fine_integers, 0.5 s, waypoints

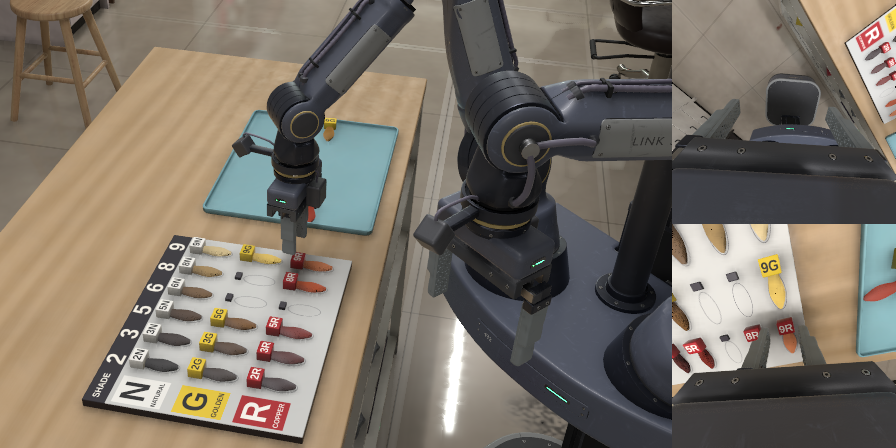R 331 -363 908, 0 0 -100, -82 -57 0, 36. L 432 109 1153, 0 0 -100, 0 -100 0, 110. Camera 952 540 1748, -49 -63 -59, -80 59 3
33148,-36300,90791,-27780,14637,19,3611,43213,10903,115313,-31411,0,35,11000

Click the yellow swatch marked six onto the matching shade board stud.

20422,-49811,91832,-23005,21342,-1,3611,43231,10881,115302,-31409,-2,28,11000
